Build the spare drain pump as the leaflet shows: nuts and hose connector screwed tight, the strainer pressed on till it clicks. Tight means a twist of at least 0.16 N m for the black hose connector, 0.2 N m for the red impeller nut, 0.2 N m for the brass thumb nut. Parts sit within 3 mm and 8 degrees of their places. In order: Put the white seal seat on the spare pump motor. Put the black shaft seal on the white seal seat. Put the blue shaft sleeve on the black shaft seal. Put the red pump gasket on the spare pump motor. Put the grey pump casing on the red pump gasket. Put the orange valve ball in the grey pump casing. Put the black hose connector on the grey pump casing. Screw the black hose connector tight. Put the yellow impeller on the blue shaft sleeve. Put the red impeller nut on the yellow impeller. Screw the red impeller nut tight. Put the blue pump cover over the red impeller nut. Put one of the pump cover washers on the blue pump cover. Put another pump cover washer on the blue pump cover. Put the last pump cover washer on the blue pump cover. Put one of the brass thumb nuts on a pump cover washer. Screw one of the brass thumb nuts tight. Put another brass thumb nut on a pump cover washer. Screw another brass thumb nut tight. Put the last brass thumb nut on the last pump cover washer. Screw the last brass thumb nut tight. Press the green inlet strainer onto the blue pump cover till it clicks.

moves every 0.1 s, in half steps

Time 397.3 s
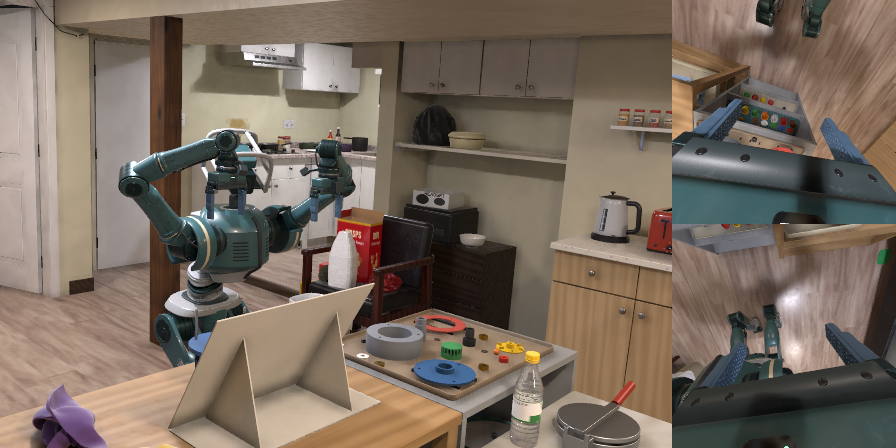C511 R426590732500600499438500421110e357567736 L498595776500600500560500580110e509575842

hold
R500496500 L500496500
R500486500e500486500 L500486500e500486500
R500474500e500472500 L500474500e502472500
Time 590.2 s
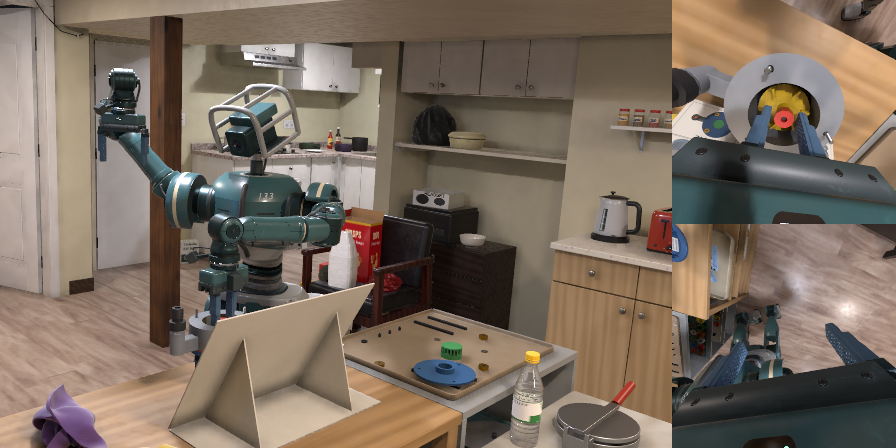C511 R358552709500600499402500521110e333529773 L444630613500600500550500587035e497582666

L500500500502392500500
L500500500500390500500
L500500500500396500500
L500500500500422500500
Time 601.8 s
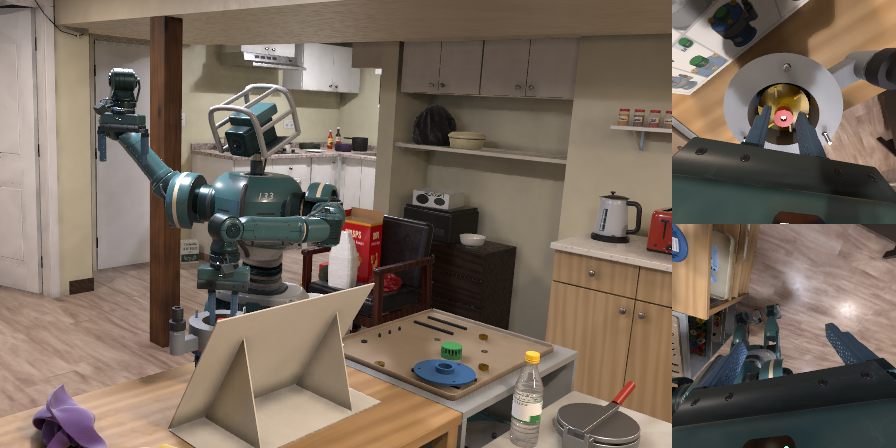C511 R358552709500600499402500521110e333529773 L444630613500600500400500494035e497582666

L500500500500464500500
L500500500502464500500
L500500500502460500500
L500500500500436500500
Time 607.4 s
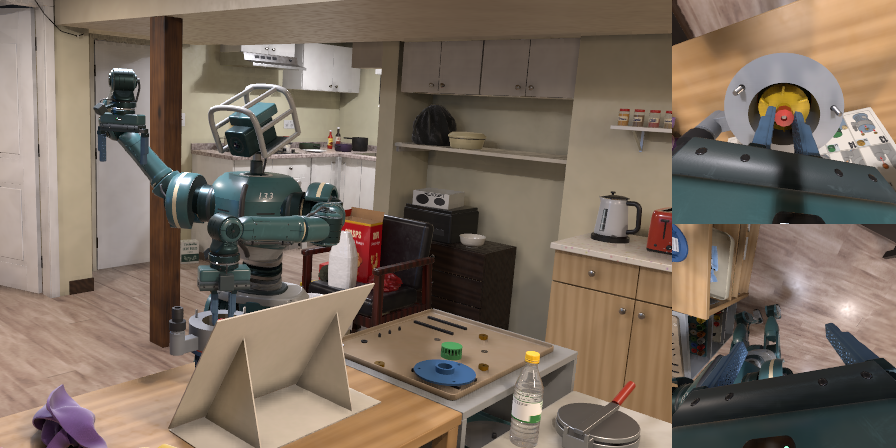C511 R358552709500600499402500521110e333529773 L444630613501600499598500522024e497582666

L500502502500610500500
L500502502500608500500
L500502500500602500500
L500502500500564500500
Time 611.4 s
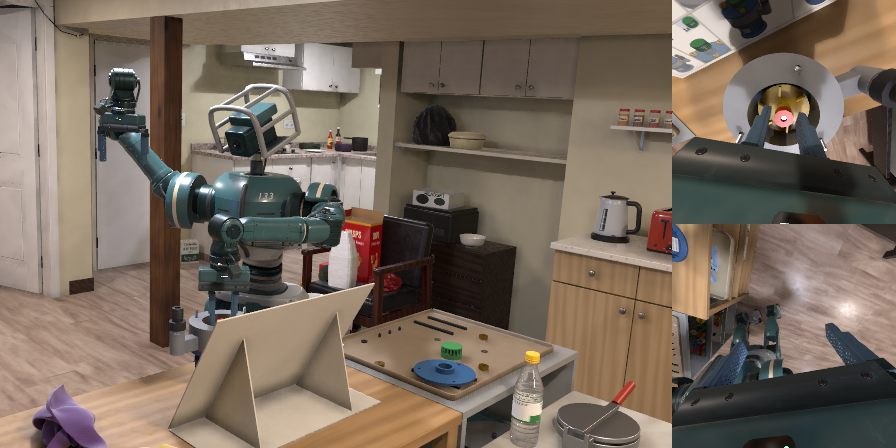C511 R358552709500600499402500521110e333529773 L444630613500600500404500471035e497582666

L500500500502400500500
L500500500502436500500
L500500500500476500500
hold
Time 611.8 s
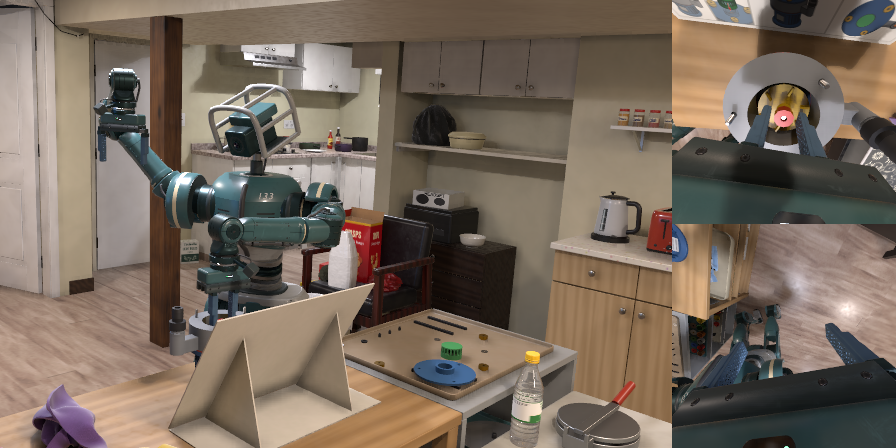C511 R358552709500600499402500521110e333529773 L444630613500600500422500437035e497583666

L500500500500502500476
hold
L500500500500500500500
hold
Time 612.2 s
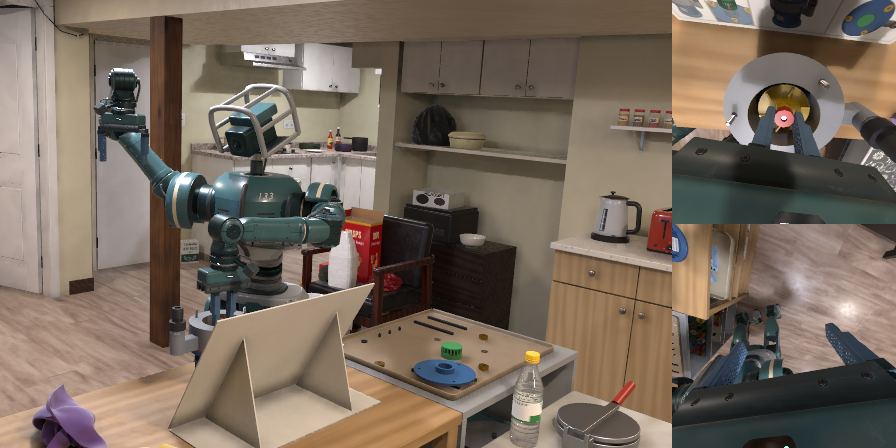C511 R358552709500600499402500521110e333529773 L444630613500600500422500437025e497583666

L500500500500508500500
L500500500500542500500
L500500500498580500500
L500500500498600500500
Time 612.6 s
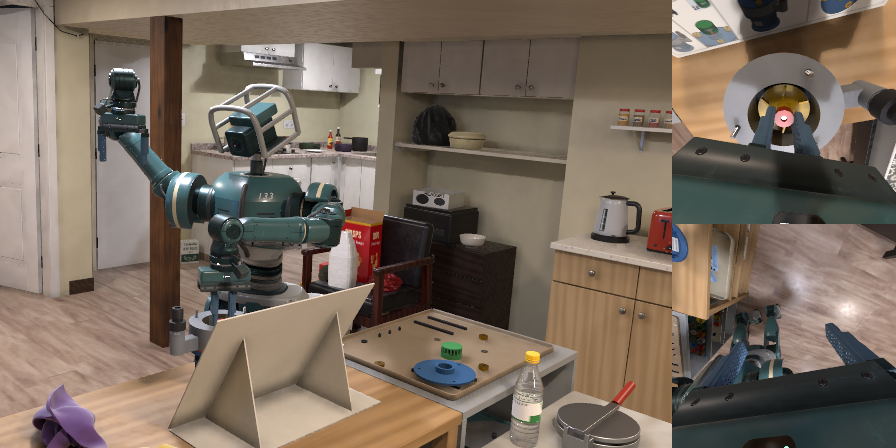C511 R358552709500600499402500521110e333529773 L444630613500600500404500472025e497583666

L500500500498598500500
L500500500500574500500
L500500500500548500500
L500500500500536500500
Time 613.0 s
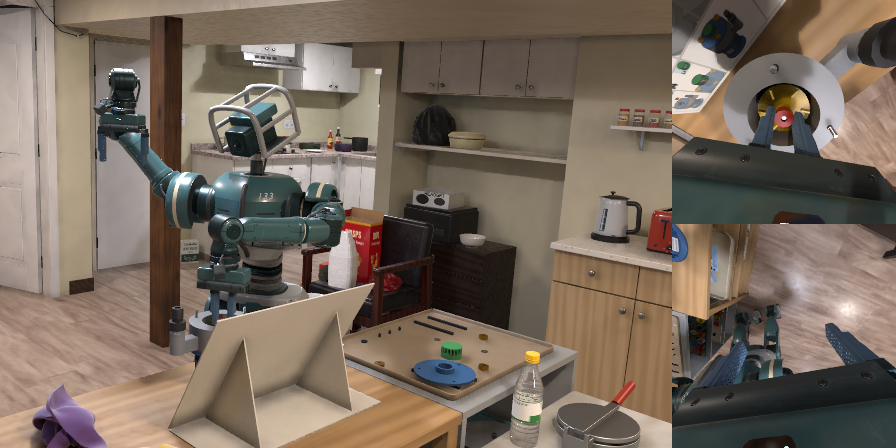C511 R358552709500600499402500521110e333529773 L444630613500600500402500521025e497582666

L500500500500534500500
L500500500500534500500
L500500500500534500500
L500500500500534500500
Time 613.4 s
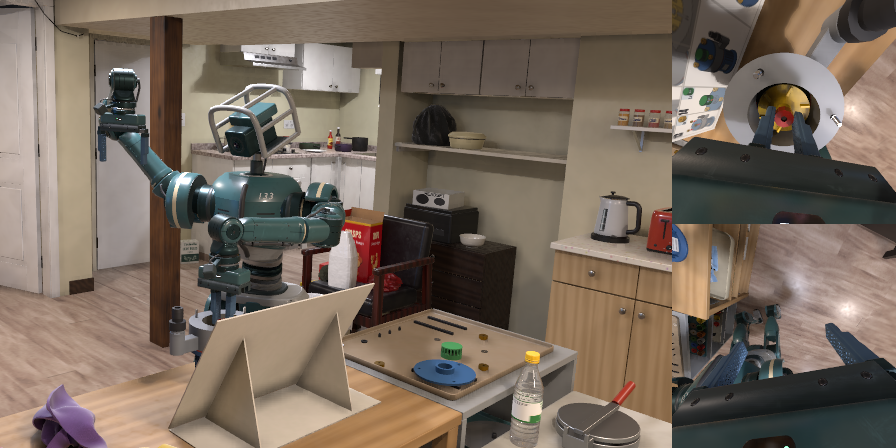C511 R358552709500600499402500521110e333529773 L444630613500600501411500546025e497582666

L500500500500534500500
L500500500500534500500
L500500500500534500500
L500500500498534500500
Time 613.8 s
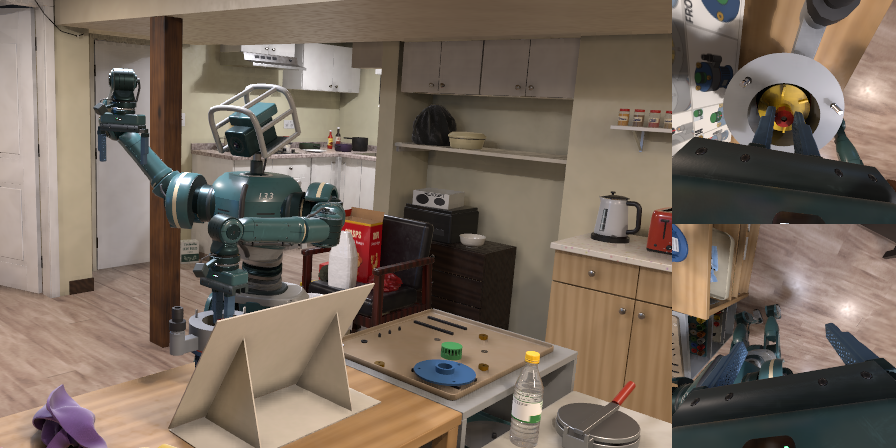C511 R358552709500600499402500521110e333529773 L444630613500600501425500567025e497582666

L500500500498538500500
L500500500498562500500
L500500500498588500500
L500500500498600500500
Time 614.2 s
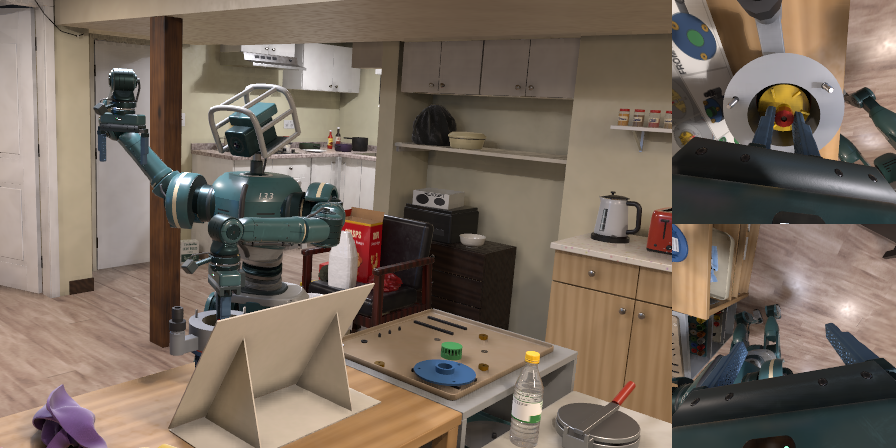C511 R358552709500600499402500521110e333529773 L444630613500600501468499595025e497582666

L500500500498602500500
L500500500498602500500
L500500500498598500500
L500500500498576500500
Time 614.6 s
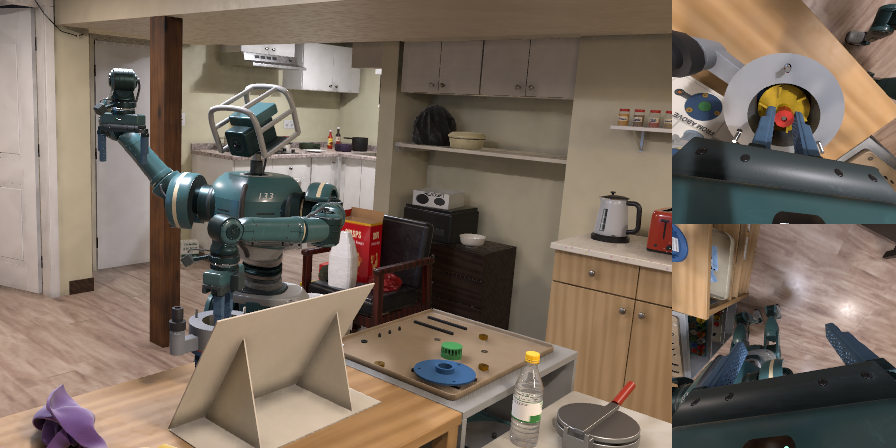C511 R358552709500600499402500521110e333529773 L444630613500600501539499592025e496582666

L500500500498552500500
L500500500498542501500
L500500500500538502500
L500500500500488500500
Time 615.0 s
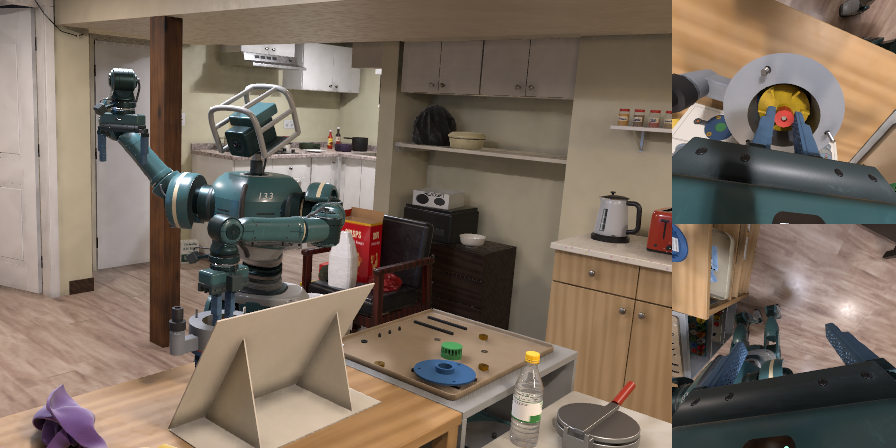C511 R358552709500600499402500521110e333529773 L444630613500600500561499579025e497582666

hold
hold
hold
hold
L500500500500512500500
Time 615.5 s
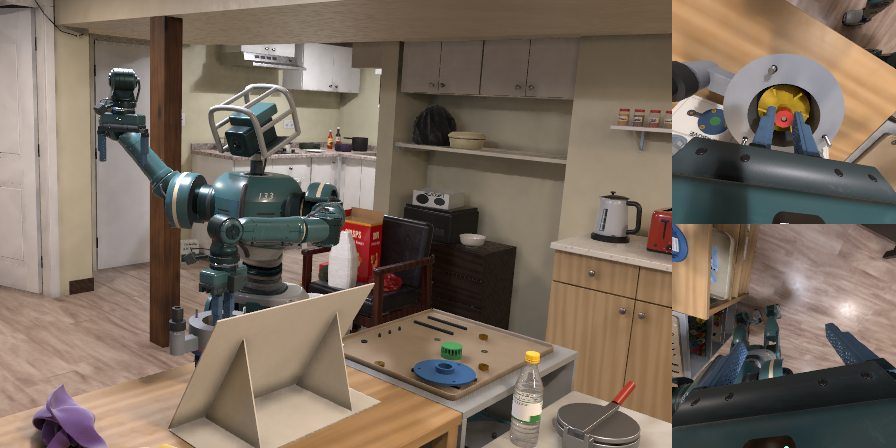C511 R358552709500600499402500521110e333529773 L444630613501600500553499585024e496582666

L500500500500524500500
L500500500500520500500
hold
L500500500500504500500
hold
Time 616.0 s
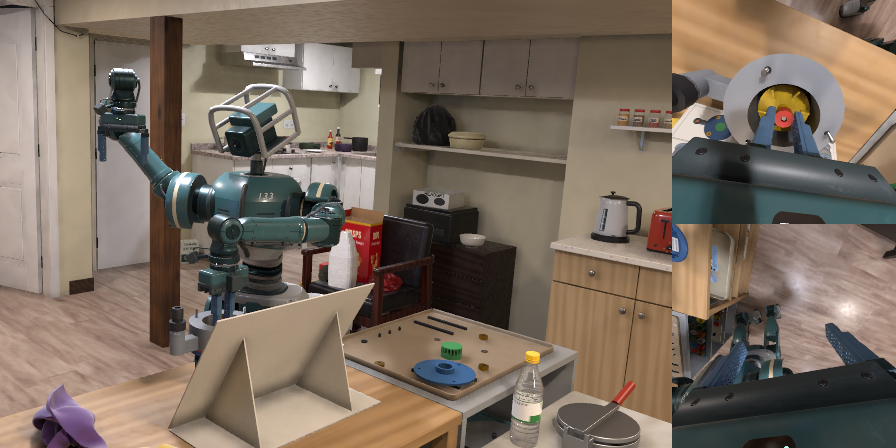C511 R358552709500600499402500521110e333529773 L444630613500600500561499579024e497582666

hold
L500500500500502500515
L500500500500502500511
hold
hold
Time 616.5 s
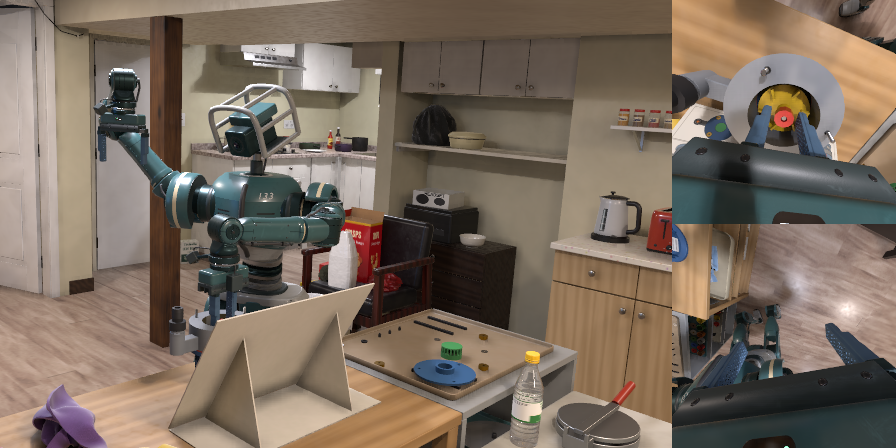C511 R358552709500600499402500521110e333529773 L444630613500600500562499579035e496582666

L502486500
L504462501
L518444511
L539438524
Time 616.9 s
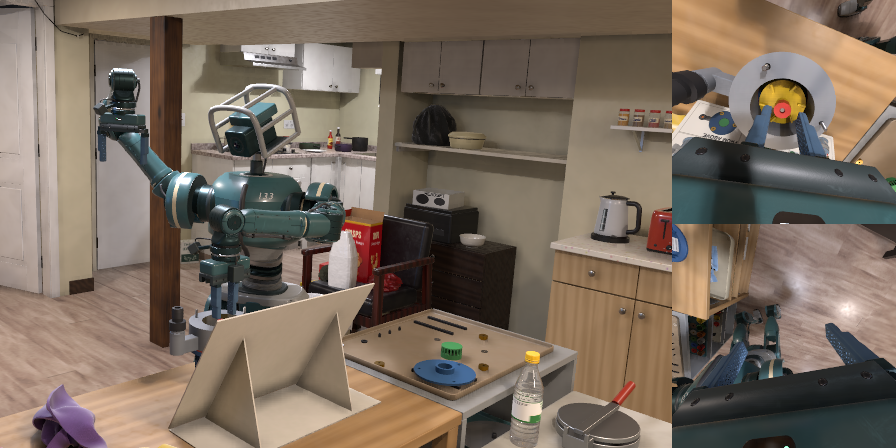C511 R358552709500600499402500521110e333529773 L445624614500600500562499578035e498579666

L565450539500496500500
L584470550500488500500
L593494556500484500500
L597510559502484500500
